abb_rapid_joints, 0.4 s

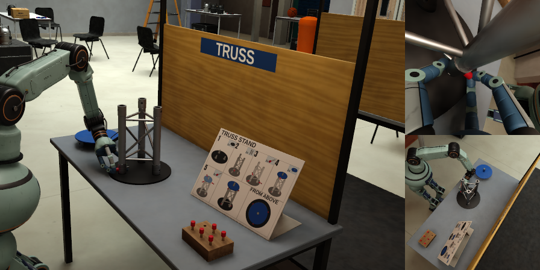R joints -23 61 88 -48 71 -121, 412 18 751, -17 -80 -58, -98 6 19, 29, tips 0 -56 146, 2 3 146, -7 0 147. Torso joints 258. Base. Camera -548 -1309 1484, 70 63 -33, 68 -73 6
MoveAbsJ [-23.1,60.9,88.5,-47.9,71.4,-121.3], vmax, fine, tool0;
g_MoveTo 28.6;
Set_thumb [0.0,-56.2,146.2];
Set_index [2.4,3.4,146.3];
Set_middle [-6.5,0.2,147.2];
Set_torso [257.8];
Set_base [0.0,0.0,0.0];

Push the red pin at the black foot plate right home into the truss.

MoveAbsJ [-23.0,60.5,89.4,-49.2,70.7,-122.7], vmax, fine, tool0;
g_MoveTo 44.4;
Set_thumb [0.0,-16.5,137.3];
Set_index [-30.7,-19.4,106.3];
Set_middle [31.9,-20.6,105.2];
